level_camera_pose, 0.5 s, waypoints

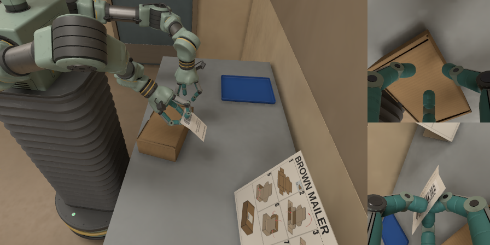R 11 565 569, 74 64 -18, -62 77 15, 0, tips 0 -10 132, 5 2 133, -6 2 132. L 12 628 765, 0 100 0, 95 0 -30, 42, tips 0 29 147, 25 -14 146, -25 -14 147. Base. Camera 802, 0 72 70, 100 0 0
R503641392574564482438577515000t500500500i500500500m500500500 L503657441500600500595500470042t500500500i500500500m500500500 B500500500

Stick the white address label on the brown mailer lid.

R481652421573564477439577519020t500518484i474486471m525487472
